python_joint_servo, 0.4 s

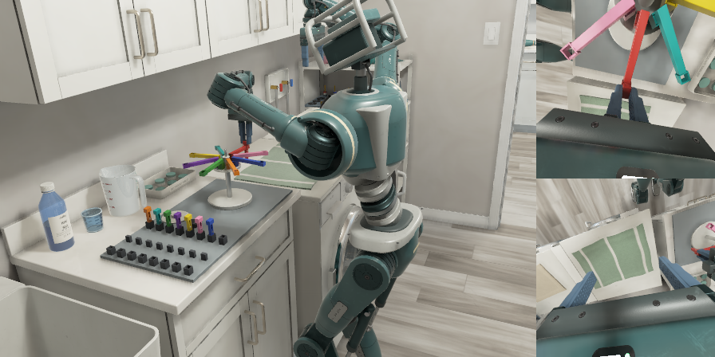R joints 164 53 -126 91 -49 116 -146, 346 -331 418, 0 0 -100, 0 100 0, 110. L joints 115 2 -106 75 117 -86 -18, 465 -38 187, 0 6 -100, 100 8 1, 13. Torso joints 420. Base. Camera -471 1254 680, 51 -77 -37, -85 -53 -6
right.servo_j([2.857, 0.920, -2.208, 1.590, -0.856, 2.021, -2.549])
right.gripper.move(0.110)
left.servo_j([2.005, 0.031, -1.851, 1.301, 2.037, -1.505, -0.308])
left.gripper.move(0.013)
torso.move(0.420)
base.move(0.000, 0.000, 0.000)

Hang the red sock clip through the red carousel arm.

left.servo_j([2.000, 0.031, -1.854, 1.302, 2.033, -1.501, -0.300])
left.gripper.move(0.026)
